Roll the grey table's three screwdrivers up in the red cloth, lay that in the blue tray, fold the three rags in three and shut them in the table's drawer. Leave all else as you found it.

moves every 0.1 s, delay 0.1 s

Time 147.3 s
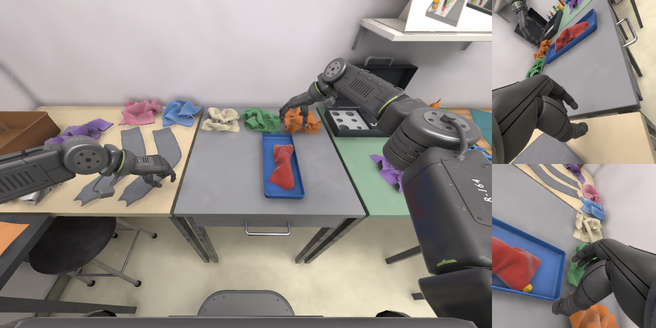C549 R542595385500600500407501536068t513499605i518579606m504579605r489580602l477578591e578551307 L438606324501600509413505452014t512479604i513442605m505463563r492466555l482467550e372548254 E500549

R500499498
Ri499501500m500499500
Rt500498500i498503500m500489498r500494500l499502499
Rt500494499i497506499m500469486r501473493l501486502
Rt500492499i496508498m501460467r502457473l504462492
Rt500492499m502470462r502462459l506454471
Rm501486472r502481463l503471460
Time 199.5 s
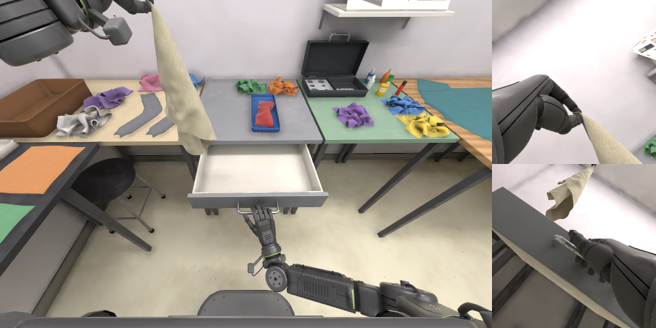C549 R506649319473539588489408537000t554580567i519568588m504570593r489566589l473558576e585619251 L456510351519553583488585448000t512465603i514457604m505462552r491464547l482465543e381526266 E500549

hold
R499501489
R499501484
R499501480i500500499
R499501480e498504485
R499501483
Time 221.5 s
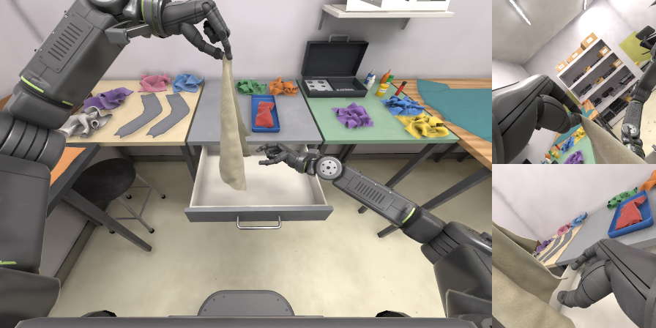C549 R509600346403520488487500599025t513514605i513565605m505536562r492534556l483533550e605592272 L490526339566574488427567513000t510464603i514458604m505462552r491464547l482465543e406547299 E500549

R483500498
R486501498
R489501498t500506499i500495499r500500499
R492501498t500501500i500499500
hold
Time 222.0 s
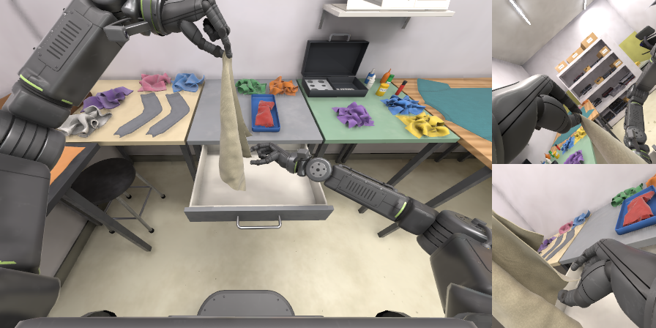C549 R503600345403521487487500599020t513516604i513562605m505536562r492534555l483533550e604589277 L490526339566574488427567513000t510464603i514458604m505462552r491464547l482465543e406547299 E500549

hold
hold
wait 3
R499498499
hold
hold
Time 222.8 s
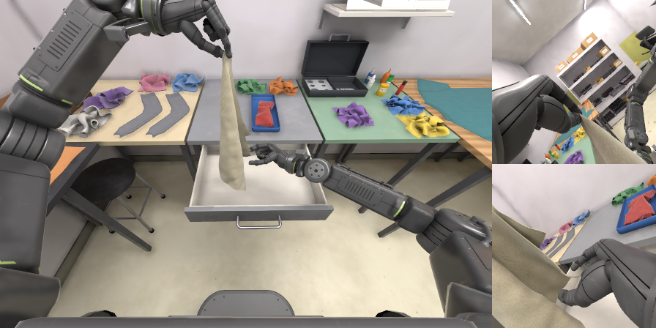C549 R503600345403521487487500599022t513515605i513563605m505536562r492534555l483533550e603588278 L490526339566574488427567513000t510464603i514458604m505462552r491464547l482465543e406547299 E500549

R499499498
hold
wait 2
Rt500502500i500498500
Rt500507499i500493499m500500499l500500499
Rt500502500i500498500m501500500l500500501
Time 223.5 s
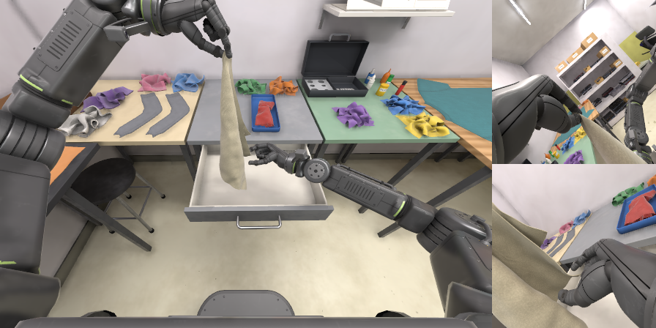C549 R502600345403521487487500599022t513516605i513563605m505536562r492534555l483533550e603588278 L490526339566574488427567513000t510464603i514458604m505462552r491464547l482465543e406547299 E500549

Rt500508499i500493499m500500499l500500499
R499499499t500499500i500501500m500500501r500500501l500500501
R499498499t500504499i500495499m499500500r500501500l500500499
Rt500498500i500502500m500500501r500500501l500500501
Rt500504499i500495499m500501500r500500499l500500499
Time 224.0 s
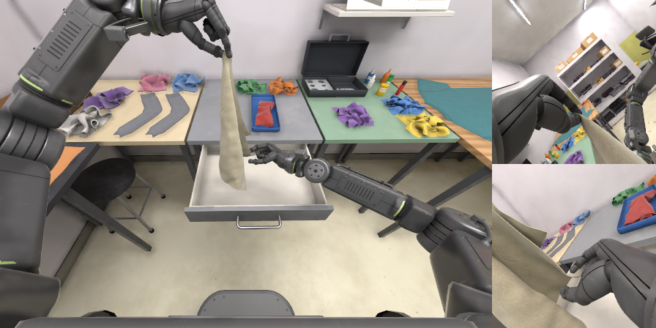C549 R502600345403521487487500599014t513521604i513558605m505536562r492534555l482533550e603588278 L490526339566574488427567513000t510464603i514458604m505462552r491464547l482465543e406547299 E500549

R499499498t501509498i501491498m500500498r500500497l500500498
Rt500500501i500501501m500500501r499500500l500500501
Rt500498501i500503501m500500501r500500501l500500501
Rt500502500i500498500m500500501r500500501l500500501
Rt500501500i500499500r500500501
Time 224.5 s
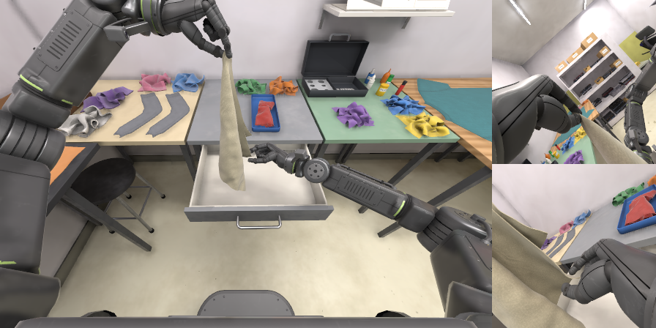C549 R502600345403521487487500599009t513524604i513556605m505536562r491534555l482533550e603587278 L490526339566574488427567513000t510464603i514458604m505462552r491464547l482465543e406547299 E500549

R499498499t500505499i500494499m500500499r500500499l501500499
Rt499499501i499500501m500500501r500500501l501500500
Rt500503500i500498500m500501500r500500499
Rt499498501i499501501m500500501r500500501l500500501
hold
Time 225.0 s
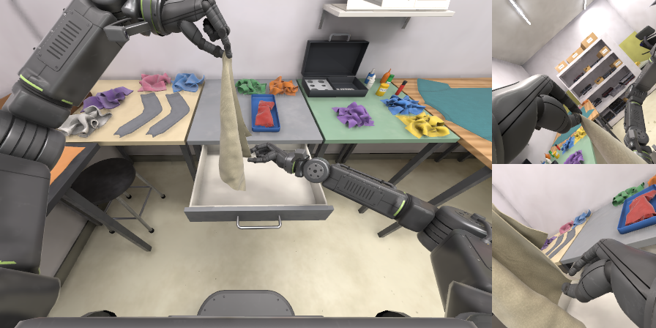C549 R502600345403521487487500599005t513527604i513552605m505537562r492534555l482533550e603587278 L490526339566574488427567513000t510464603i514458604m505462552r491464547l482465543e406547299 E500549

R499499498t500499500
Rt501506499i501494499m500500499r500500499l500500499
Rt500502500i500498500m500500499r500500499l501500500
Rt501503500i501496499l501500500
R499498499t500507498i501492497m500500498r500500498l500500499
Rt500501500i500499500m500500501r500500501l500500501
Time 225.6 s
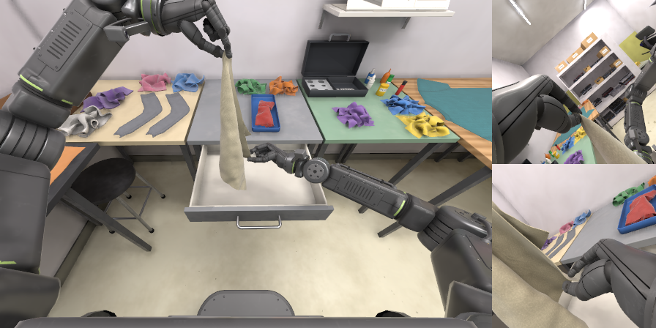C549 R502600345403521487487500599002t513529604i513550605m505536562r492534555l483533550e603587278 L490526339566574488427567513000t510464603i514458604m505462552r491464547l482465543e406547299 E500549

Rt500502499i500498499m500500501r500500501l499500500
R499499498t501505498i501495498m500500499r500501499l500500499
Rt501511496i502488496m500500497r500500497l501500498
hold
R499499498i502491497m500500497r500500498l501501498
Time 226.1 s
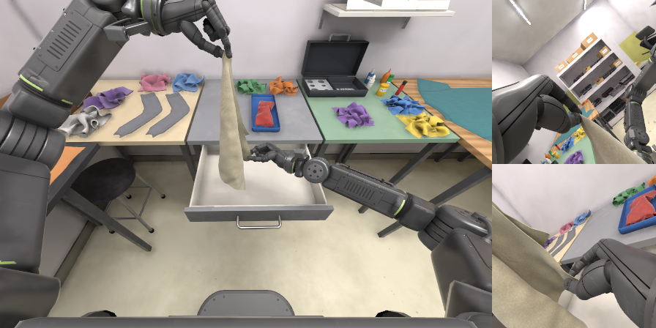C549 R502599345403521488487500599000t513533603i514545603m505537560r492534554l482533549e604587279 L490526339566574488427567513000t510464603i514458604m505462552r491464547l482465543e406547299 E500549

Rt501511496i502491496m500500497r500500498
Ri502490496r500500498l500500498
Rm500500497r500500498l500500498
Rr500500498
Rt501511496m500500498r500500498l500500498
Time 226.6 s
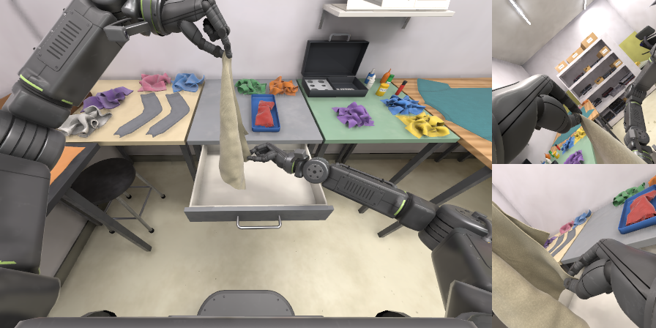C549 R501599345403521487487500599000t513533603i515544604m505537556r492534551l482533546e604586279 L490526339566574488427567513000t510464603i514458604m505462552r491464547l482465543e406547299 E500549

Rm500500498r500500498
Rm500501498r500501498l500501498
hold
Ri501489495
R503496500502499498500r500501499l500501499 L498499500501499501500
R509492502505497494500 L494499501502499503500
R516487503508496490500i500489495 L490499503503498505500
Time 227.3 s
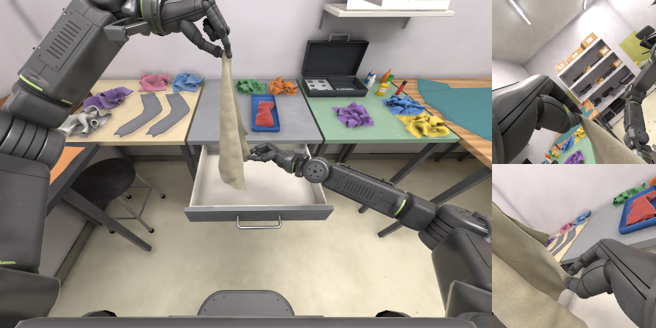C549 R502599345403522487487499599000t514534603i516544604m505538553r492535547l482535543e604586279 L489526340566575489426567513000t510464603i514458604m505462552r491464547l482465543e406547299 E500549

R520484504510495487500r499501500 L487499504504497507500
R522482505512494485500 L486499505505496508500
R523481506513493484500 L486499505505496508500
R524480506513493484500 L486499506505497509500
R524480506513493484500 L486500506505497509500
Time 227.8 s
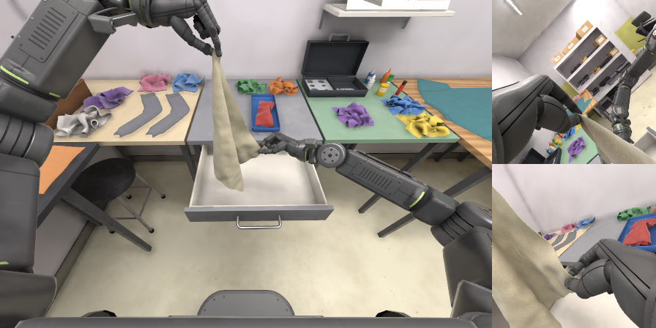C549 R510594347410542485478488597000t512534603i515544604m505538553r491536547l482535542e607582278 L484526342559581496420559513000t510464603i514458604m505462552r491464547l482465543e405543298 E500549

R524479506514492483500 L486501506505496509500
R524478506514492482500 L486502506506496509500
R524477505515492482500 L486505507506496510500
R524477505515492482500 L486507507506496510500
R524476506515492481500 L487510507506496510500
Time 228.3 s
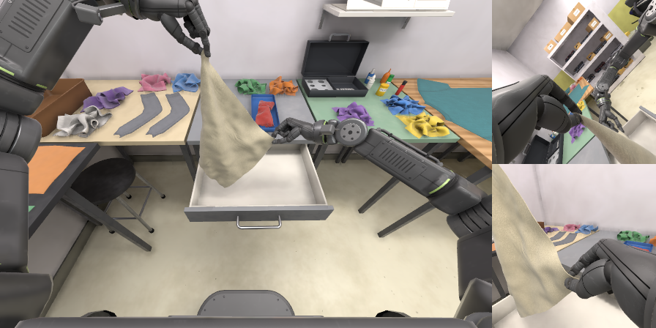C549 R521586350425565486463476590000t512534603i515544604m505538553r491536547l482535542e610575278 L478527346548588505412547512000t510464603i514458604m505462552r491464547l482465543e404540297 E500549

R523476506515492481500 L488512508506495510500e495491495
R521476506515492481500 L489514508506495510500e495488495
R520476505515492481500 L490515508506496511500e495488493
R519477505515492481500 L491517507506496510500e495493494
R518477505515492481500 L492520507506496510500
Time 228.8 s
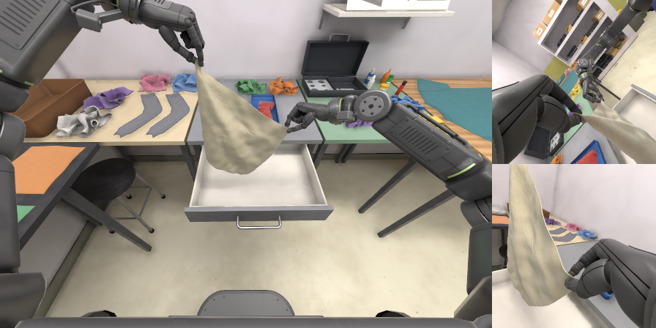C549 R531577353446584495447470579000t512534603i515544604m505538553r491536547l482535542e611568280 L473533350534593515406533510000t510464602i514458604m505462552r491464547l482465543e401536295 E500549

R517477505515492481500 L493521508506496510500
R515477504515492481500e498481507 L495523508505496510500
R514478504515492481500e499482505 L497523508505496510500i502510495
R512479504514492482500 L499524507505496510500
R510480504514492483500 L500524507506496509500
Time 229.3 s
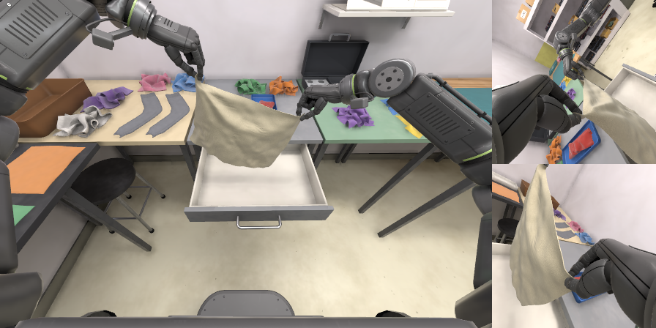C549 R538569356469595509430471566000t513535603i515544604m505538553r491536547l482535542e611561282 L471542353520595523402519507000t510463602i515457604m505462552r491464547l482465543e400536293 E500549

R508481503513493483500 L501524507506496509500
R508482503513493484500 L501524507505496508500
R507483503513494484500 L502523506505496508500
R506484503512494485500 L502523506505497508500
R505485502512494486500 L503523505505497508500
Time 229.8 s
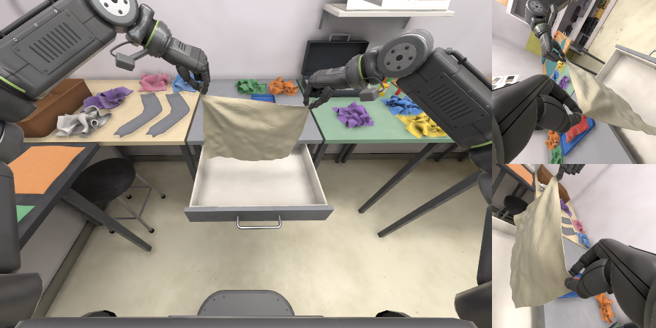C549 R542562358490596525418477553000t513535603i515544604m505538553r491536547l482535542e610555284 L471552357507595531400507502000t510463602i515457604m505462552r491464547l482465543e400537294 E500549

R503488502509495488500 L502519504503498506500
R502492500 L501512502502498504500e502498501
hold
hold
R500499499 L500499499
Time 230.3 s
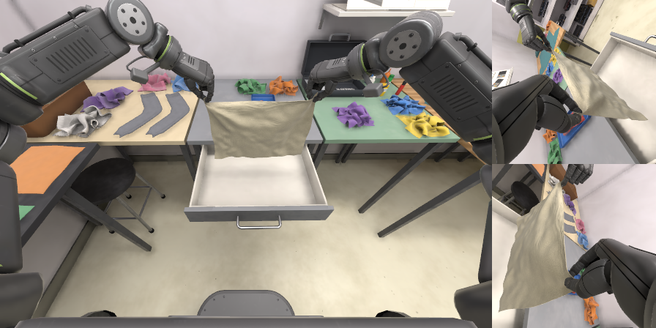C549 R544558359500594534413483547000t513535603i515544604m505538553r491536547l482535542e609552285 L471558359499594534400500499000t510463602i515457604m505462552r491464547l482465543e400537294 E500549

hold
hold
hold
hold
hold
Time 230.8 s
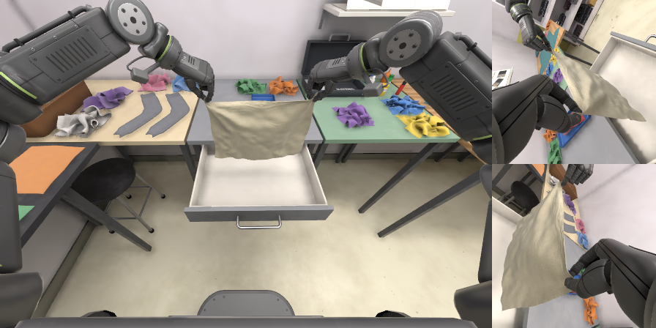C549 R543558359500594534413483547000t513535603i515544604m505538553r491536547l482535542e609552285 L471558359499594534400500499000t510463602i515457604m505462552r491464547l482465543e400537294 E500549

hold
hold
hold
hold
hold
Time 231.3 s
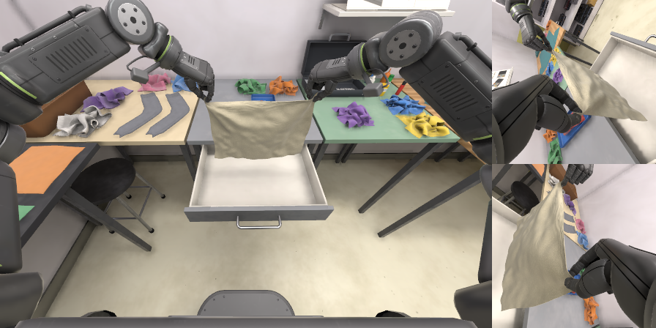C549 R543558359500594534413483547000t513535603i515544604m505538553r491536547l482535542e609552285 L471558359499594534400500499000t510463602i515457604m505462552r491464547l482465543e400537294 E500549

hold
hold
hold
hold
hold
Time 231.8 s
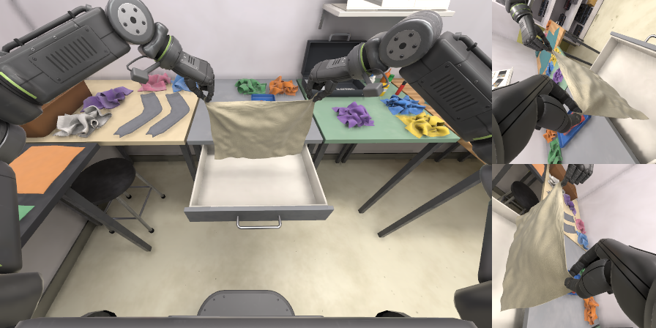C549 R543558359500594534413483547000t513535603i515544604m505538553r491536547l482535542e609552285 L471558359499594534400500499000t510463602i515457604m505462552r491464547l482465543e400537294 E500549

hold
hold
hold
hold
hold
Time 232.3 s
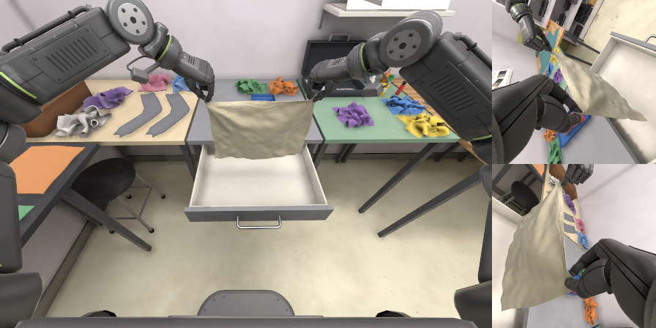C549 R543558359500594534413483547000t513535603i515544604m505538553r491536547l482535542e609552285 L471558359499594534400500499000t510463602i515457604m505462552r491464547l482465543e400537294 E500549

hold
hold
hold
R500506496500505502500 L499505496500501500500
R500512493500510504500 L499511493500502501500
R499518492499515505500 L499516492500503501500
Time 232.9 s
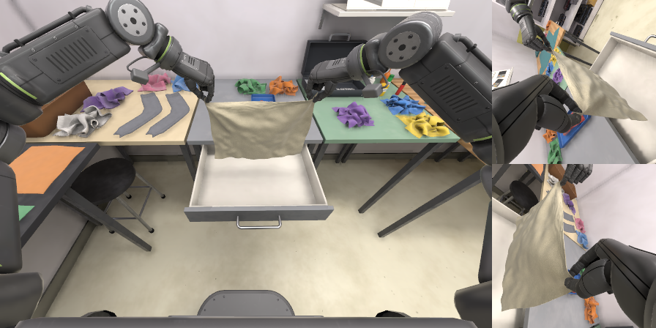C549 R543559359500594534415482549000t513535603i515544604m505538553r491536547l482535542e609553285 L471559359500594534400500500000t510463602i515457604m505462552r491464547l482465543e400537294 E500549

R499520492498518506500 L499518491500504501500
R499522493498519506500 L499520492500504501500
R499523493498520506500 L500521493500504501500
R500524494498521506500 L500522495500504502500
R500524495498522507500e502507496 L500522495
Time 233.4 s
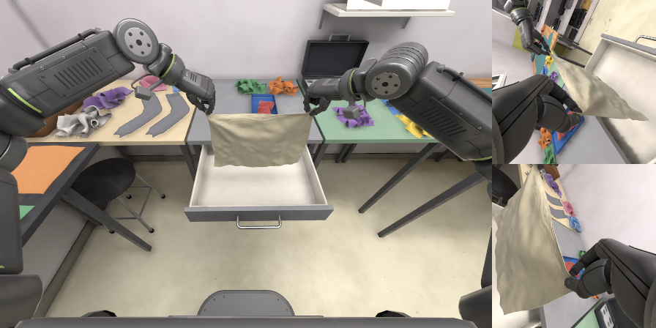C549 R543568356501595531432478569000t513535603i515544604m505538553r491536547l482535542e612556281 L471567356500594534400498505000t510463602i515457604m505462552r491464547l482465543e398541293 E500549

R500525497498522507500e502507497 L499523496500504502500
R499525498498523507500 L499524497500504501500
R499525498497523507500 L499525498500504501500
R499525499497523507500 L500525499500504501500e501509502
R500526502498518506500 L500525501500503501500
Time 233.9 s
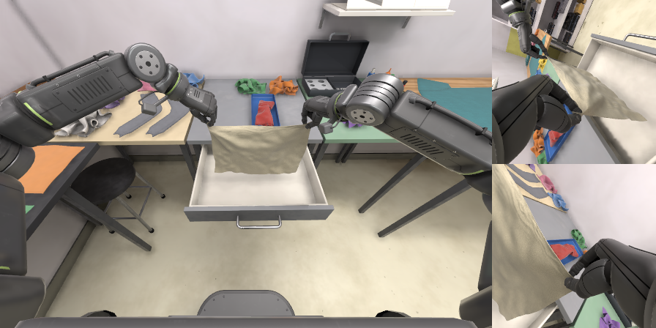C549 R543578355501596528459475588000t513535603i515544604m505538553r491536547l482535542e613559280 L471576355500594534401496510000t510463602i515457604m505462552r491464547l482465543e397545293 E500549

R500526505499513504500 L500525505
R500526510 L500525510500501501500
R500525515 L500525516
R500524519 L499524519
R500522520 L500523520
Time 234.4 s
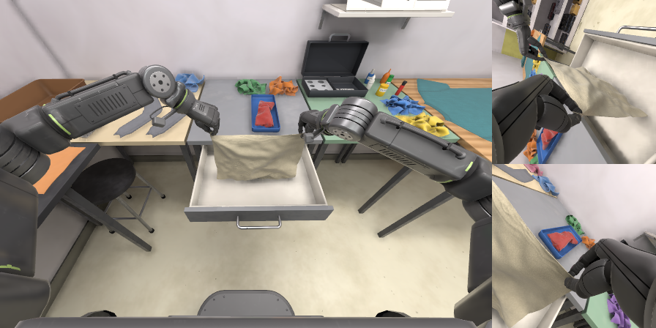C549 R543589359500597526474475593000t513535603i515544604m505538553r491536547l482535542e611564282 L471587359500594534401495512000t510462602i515457604m505462552r491464547l482465543e399550294 E500549

R500521520 L499521519
R500520519 L500520519
R500519520 L499519520
R500518520 L500518520
R500517520 L500517520
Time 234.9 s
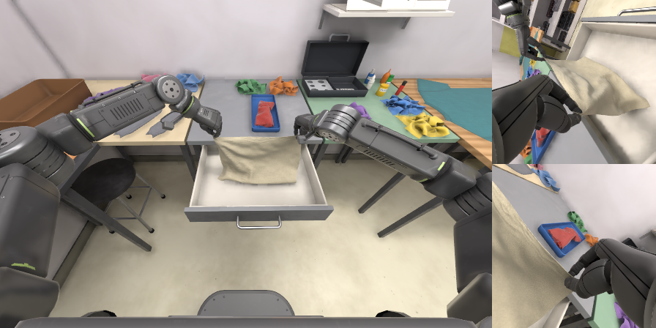C549 R543598368500597526474475593000t513535603i515544604m505538553r491536547l482535542e607568285 L471596367500594534401495512000t510462602i515457604m505462552r491464547l482465543e404555298 E500549

R500516520 L500516520
R500514520 L500514520e519507509
R500513520 L499513520e521505511
R500512520 L500512520e522504510
R500511518 L500511518
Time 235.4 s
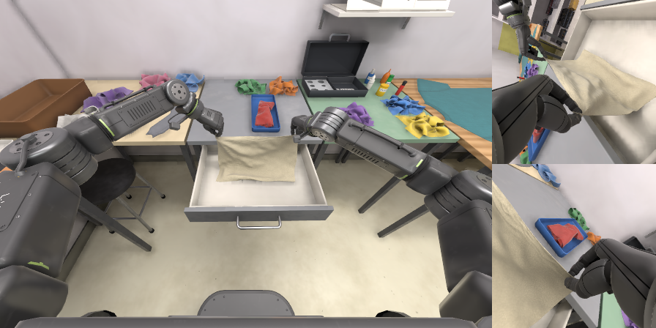C549 R543604376500597526474475593000t513535603i515544604m505538553r491536547l482535542e602571288 L471603376500594534401495513000t510462602i515457604m505462552r491464547l482465543e411558302 E500549

R500507513 L500507512
hold
hold
L499499499
hold
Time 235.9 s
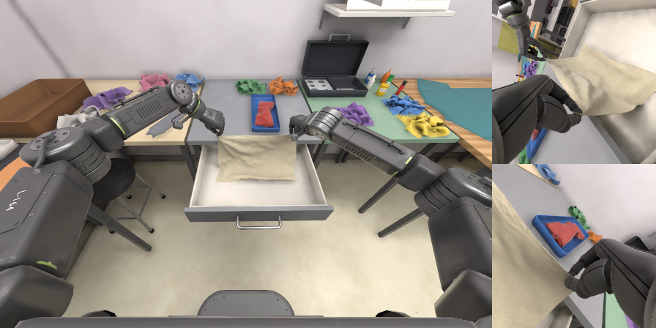C549 R543607381500597526474475593000t513535603i515544604m505538553r491536547l482535542e599572290 L471605380500594534401495512000t510462602i515457604m505462552r491464547l482465543e416559304 E500549

hold
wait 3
R500499508 L500499508
R500498516 L500499516
R500498519 L500500519
R500499515 L500501515
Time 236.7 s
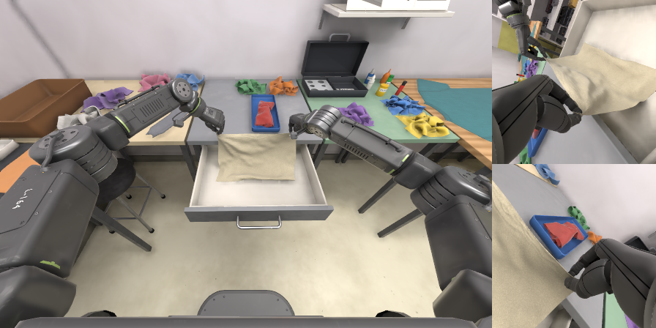C549 R543607384500597526474475593000t513535603i515544604m505538553r491536547l482535542e598572292 L471605383500594534401495512000t510462602i515457604m505462552r491464547l482465543e419559305 E500549

R500501504 L500503504
R500504493 L499504493
R500508483 L499508482
R500511478 L499511477
R500513476 L500514475
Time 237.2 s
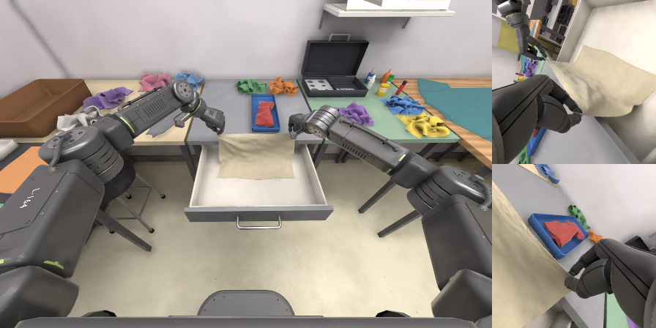C549 R543608383500597526474475593000t513535603i515544604m505538553r491536547l482535542e597573292 L471607383499594534401495512000t510462602i515457604m505462552r491464547l482465543e421560306 E500549

R500515477 L500515476
R500516478 L500516477
R500517479 L500517479e486506493
R500518480e507506490 L499517479e485506492
R500518480 L499518480e488506493
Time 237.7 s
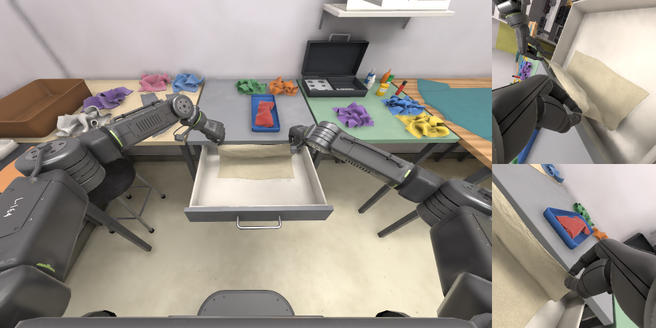C549 R543615375500596526474475593000t513535603i515544604m505538553r491536547l482535542e601576287 L471614375499594535401495512000t510462602i515457604m505462552r491464547l482465543e412563302 E500549

R500518480 L500517480e488508491
R500517480 L500517480e489507492
R500516481 L500516480e490506493
R500515482 L499515481
R500514482 L500514482
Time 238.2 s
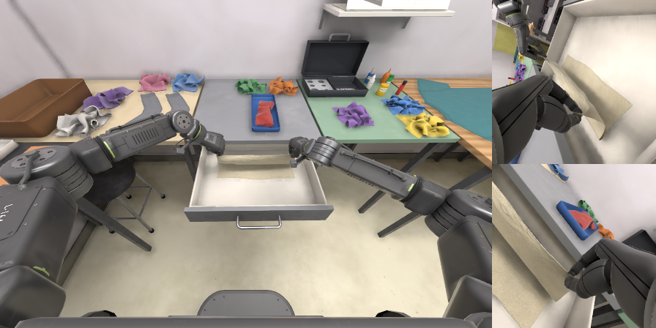C549 R543622367500596526474475593000t513535603i515544604m505538553r491536547l482535542e604579283 L471621367499594534401495512000t510462602i515457604m505462552r491464547l482465543e406565298 E500549

R500513483 L500514483
R500513484 L500513484
R499512485 L500512485
R500508489 L499508489
hold
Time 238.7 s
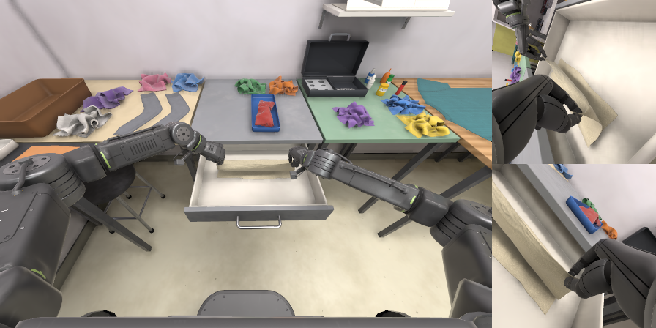C549 R543627361500597526474475593000t513535603i515544604m505538553r491536547l482535542e606582279 L471626361499594534401495512000t510462602i515457604m505462552r491464547l482465543e403567295 E500549

hold
R500500499
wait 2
R500503502 L500504502
R500506505 L500508505
R500509508 L500512508
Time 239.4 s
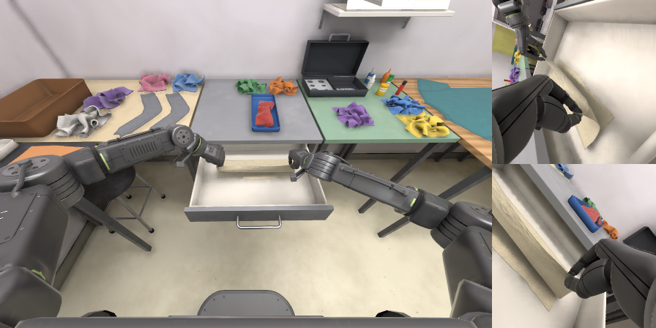C549 R543629361500597526474475593000t513535603i515544604m505538553r491536547l482535542e607582278 L471627360500594534401495512000t510462602i515457604m505462552r491464547l482465543e402568295 E500549

R500510510 L500514510
R500511512 L500514512
R500512513 L500514513
R500513515 L500514514
R500514516 L500514515
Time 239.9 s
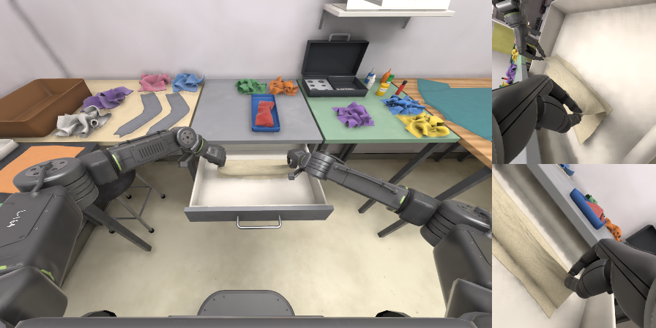C549 R543633365500597526474475593000t513535603i515544604m505538553r491536547l482535542e604584280 L471633365500594534401495512000t510462602i515457604m505462552r491464547l482465543e407571297 E500549

R500513516 L499513516
R500512516 L500512516
R500511516 L499511516
R500511515 L500511515
R500510514 L500510515
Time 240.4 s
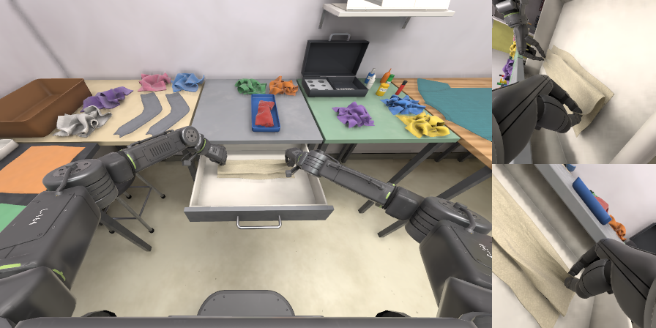C549 R543639372500597526474475593000t513535603i515544604m505538553r491536547l482535542e599586283 L471639372500594534401495513000t510462602i515457604m505462552r491464547l482465543e414575299 E500549

R500508513 L500509513
R500505509e491499508 L499505509
L499502504
hold
hold
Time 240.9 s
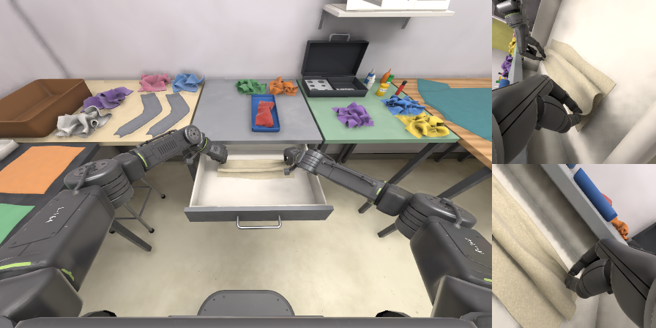C549 R543642377500597526474475593000t513535603i515544604m505538553r491536547l482535542e595587286 L471641376500594534401495513000t510463602i515457604m505462552r491464547l482465543e421578302 E500549

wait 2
R500492498 L499492498
R501484497 L499483497
R501475496 L498474496e487485501
R501471496 L499469496e487482500
R501468496 L498466496e488481501
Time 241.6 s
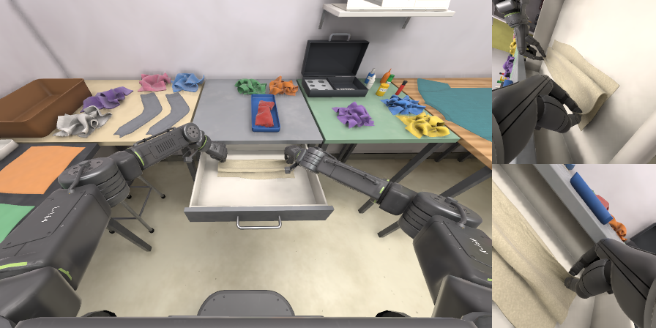C549 R543638376500597526474475593000t513535603i515544604m505538553r491536547l482535542e597586286 L471638376499594534401495512000t510462602i515457604m505462552r491464547l482465543e418576301 E500549

R501467498 L499464497e490482500
R501465499 L499462498e491482500
R500462500 L499461500e494482501
R501460502 L499460502e498481504
R500458504 L499459504e501481505
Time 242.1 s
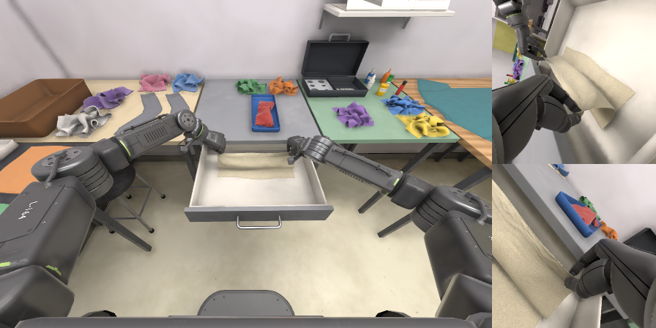C549 R544625376500597526474475593000t513535603i515544604m505538553r491536547l482535542e600580286 L471623375499594534401495512000t510462602i515457604m505462552r491464547l482465543e413568301 E500549

R500461506 L500461505e503482505
R500465507 L500465507e506485505
R500471509 L500470509e510486507
R500475512 L500475512
R500479515 L499480514
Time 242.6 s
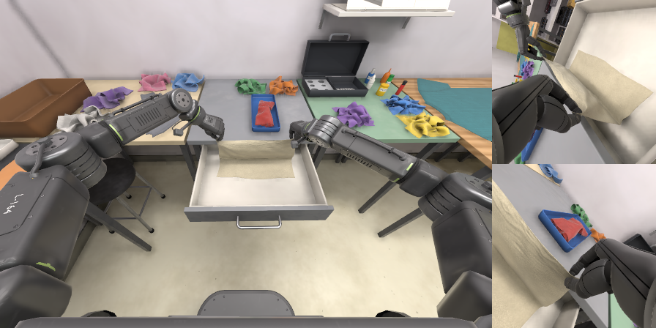C549 R544610378500597526474475593000t513535603i515544604m505538553r491536547l482535542e601573289 L471608378500594534401495512000t510462602i515457604m505462552r491464547l482465543e414561303 E500549

R500482517 L499483517
R500485518 L500486518
R500489518 L500489517
R500492513 L500492512
hold
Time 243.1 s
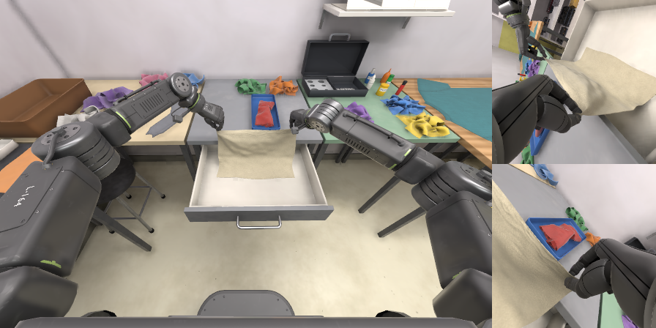C549 R543603385500597526474475593000t513535603i515544604m505538553r491536547l482535542e597570293 L471602385500594534401495512000t510462602i515457604m505462552r491464547l482465543e422557306 E500549

hold
hold
hold
hold
R500500493 L499501492
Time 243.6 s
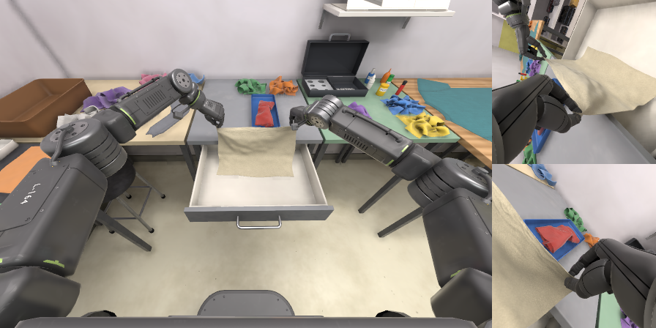C549 R543602387500597526474475593000t513535603i515544604m505538553r491536547l482535542e596569294 L471601387500594534401495512000t510462602i515457604m505462552r491464547l482465543e424557307 E500549

R500500486 L499502486
R500500480 L499504480
R500501478 L499505478
R500502478 L499507477
R500503478 L499508477
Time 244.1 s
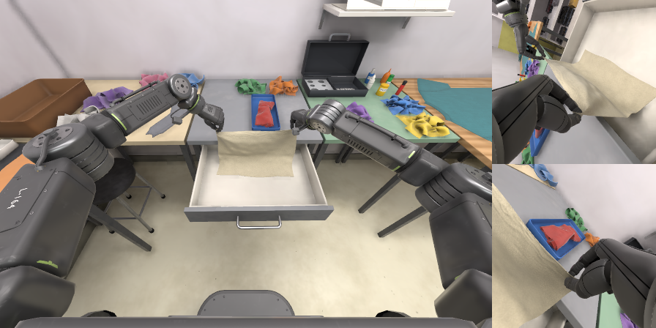C549 R543603382500596526474475593000t513535603i515544604m505538553r491536547l482535542e599570292 L471602381499594534401495512000t510462602i515457604m505462552r491464547l482465543e418558305 E500549

R500507478e510502490 L499511478
R500511478e510502490 L500513478
R501515479 L500516478e485506491
R500518479 L499518479e486507491
R500520479 L499519479e487505492
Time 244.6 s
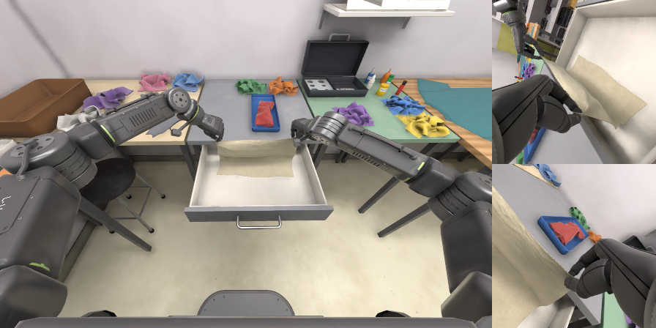C549 R544607373500596526474474593000t513535603i515544604m505538553r491536547l482535542e604571287 L471608373499594535401495512000t510462602i515457604m505462552r491464547l482465543e410560301 E500549

R500521479 L499520479
R500520479 L499519479
R500519480 L500518479
R500518480 L499517479
R500516481 L499517480
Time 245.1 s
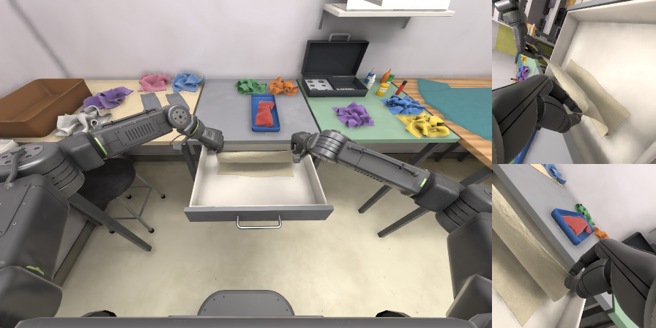C549 R543615365500596526474475593000t513535603i515544604m505538553r491536547l482535542e607575283 L471615365499594534401495512000t510462602i515457604m505462552r491464547l482465543e404562297 E500549

R500516482 L499516481
R500515482 L500515482
R501514483 L500515483
R501513485 L500514484
R500508489 L500509488
